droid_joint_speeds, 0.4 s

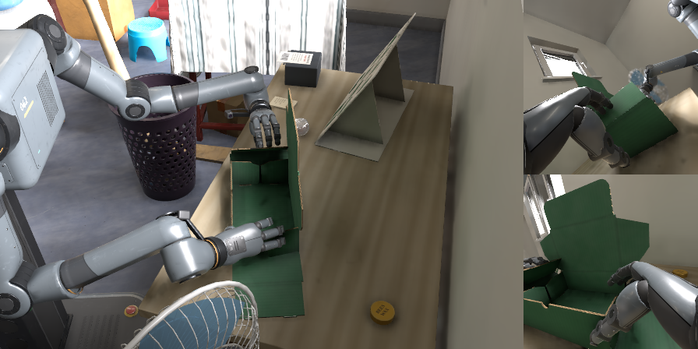R joints -2 14 -2 115 53 -54 14, 563 -143 71, 16 75 -64, 97 0 24, 90, tips 17 -7 124, 28 91 125, 6 108 123, -18 110 117. L joints 31 17 15 62 103 -94 -83, 604 147 77, 10 -83 -56, -7 55 -83, 85, tips 17 3 124, 28 -98 125, 6 -98 125, -17 -97 121. Torso joints 646. Base. Camera 565 -964 926, 2 76 -64, 100 -4 -2

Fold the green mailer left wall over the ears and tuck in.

[0.00, 0.00, 0.00, 0.00, 0.00, 0.00, 0.00, 0.07, 0.000, -0.016, -0.005, 0.003, 0.009, 0.000, 0.000, 0.007, -0.001, 0.000, 0.000, 0.000, -0.03, -0.06, -0.08, 0.18, -0.09, 0.11, 0.13, 0.22, 0.000, -0.012, 0.000, -0.001, 0.012, 0.001, 0.000, 0.014, 0.000, -0.001, 0.010, 0.000, 0.000, 0.000, 0.000, 0.000]
